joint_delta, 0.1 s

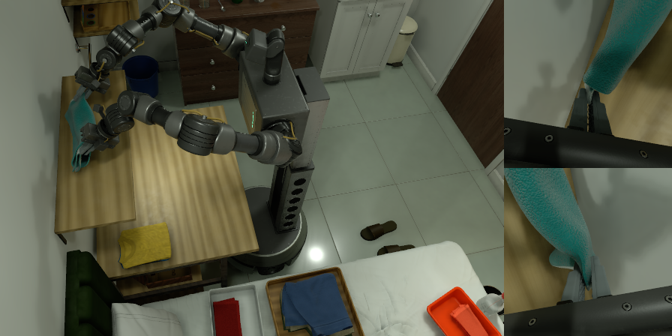R joints 124 13 -112 72 -56 2 -120, 752 -110 1323, 69 14 -71, 72 0 70, 10. L joints 130 13 -122 79 -53 2 75, 736 138 1324, 71 -6 -71, -71 -12 -70, 4. Torso joints 829. Base. Camera 435 1045 2429, -17 -54 -82, -97 24 5

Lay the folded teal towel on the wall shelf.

R504521508569496460534496 L506516505564495459532498 B500500500
